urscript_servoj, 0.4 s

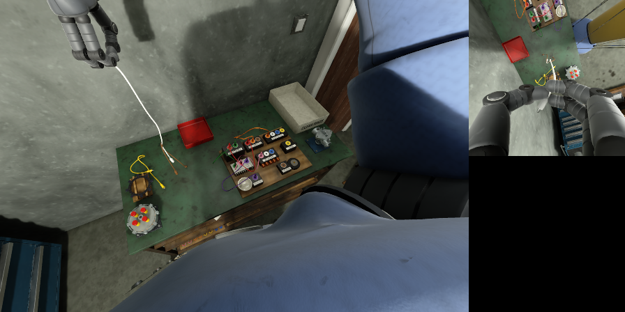R joints 127 14 -102 105 -78 34 24, 659 76 1481, 0 1 -100, -92 40 0, 0, tips 0 -8 159, 15 7 156, -15 13 161. Torso joints 942. Base. Head -24 58. Camera 121 -31 1743, 48 -21 -85, -40 -92 0
servoj([2.2193, 0.2527, -1.7834, 1.8242, -1.3615, 0.5873, 0.4107])
rq_move(255)
set_thumb([0.000, -0.008, 0.159])
set_index([0.015, 0.007, 0.156])
set_middle([-0.015, 0.013, 0.161])
set_torso([0.942])
set_base([0.000, 0.000, 0.0000])
set_head([-0.4114, 1.0124])

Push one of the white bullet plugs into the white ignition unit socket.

set_thumb([0.000, 0.002, 0.152])
set_index([0.015, 0.008, 0.156])
set_middle([-0.015, 0.001, 0.155])
set_base([0.000, 0.000, 0.0004])
